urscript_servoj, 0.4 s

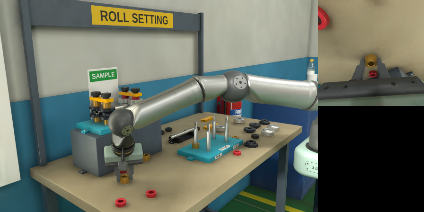R joints 40 73 24 37 -49 80 -72, 593 -466 872, -26 -34 -91, 79 -61 0, 29. Torso joints 518. Base. Camera 1135 193 1272, -72 -66 -20, -67 74 -3
servoj([0.6968, 1.2749, 0.4230, 0.6469, -0.8577, 1.3948, -1.2496])
rq_move(188)
set_torso([0.518])
set_base([0.000, 0.000, 0.0000])

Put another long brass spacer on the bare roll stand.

servoj([0.7808, 1.1252, 0.4786, 0.8793, -0.8675, 1.3733, -1.1482])
rq_move(211)
